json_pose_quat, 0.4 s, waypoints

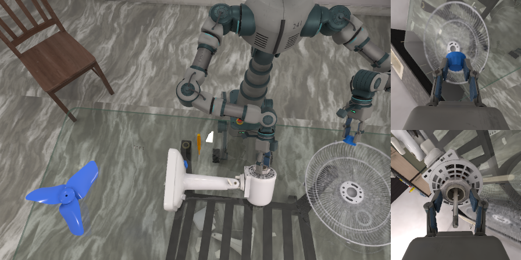R 588 -40 150, 69 2 -73, -59 59 -54, 58. L 497 272 279, 57 5 -82, -71 -46 -53, 33. Base. Camera 938 -279 1204, -44 -4 -90, -4 100 -2
{"right": {"position": [0.588, -0.040, 0.150], "rotation": [0.334, -0.422, 0.828, -0.158], "gripper": 0.058}, "left": {"position": [0.497, 0.272, 0.279], "rotation": [0.177, -0.820, 0.488, -0.242], "gripper": 0.033}, "base": [0.000, 0.000, 0.000]}

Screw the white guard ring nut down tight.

{"right": {"position": [0.587, -0.044, 0.144], "rotation": [0.354, -0.058, 0.934, -0.014], "gripper": 0.049}, "left": {"position": [0.497, 0.271, 0.279], "rotation": [0.178, -0.820, 0.488, -0.241], "gripper": 0.023}}
